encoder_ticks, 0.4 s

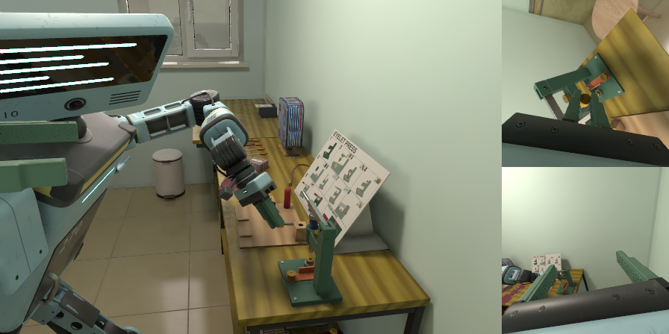R joints 28 77 77 130 -77 74 21, 332 -392 1318, 93 36 -7, 37 -93 2, 110. L joints 133 33 -101 113 -117 59 -46, 569 51 961, 57 -30 -77, -49 62 -61, 18. Torso joints 369. Base. Camera 512 -693 1431, -1 92 -40, 100 1 1
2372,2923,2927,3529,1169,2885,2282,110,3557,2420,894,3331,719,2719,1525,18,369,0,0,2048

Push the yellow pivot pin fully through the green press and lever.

2373,2925,2927,3528,1170,2885,2282,110,3562,2340,877,3275,605,2657,1404,0,368,0,0,2048
